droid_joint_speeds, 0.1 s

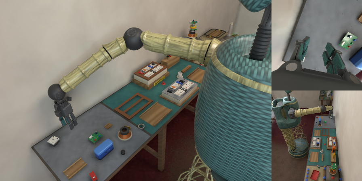R joints 95 4 60 65 -71 -67 -32, 870 118 101, -1 -2 -100, -100 5 1, 53. Torso joints 717. Camera 124 647 933, 38 -70 -61, -89 -44 -6

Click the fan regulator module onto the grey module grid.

[-0.21, -0.56, 0.02, -1.01, 0.20, -0.21, -0.39, 0.53, -0.001]
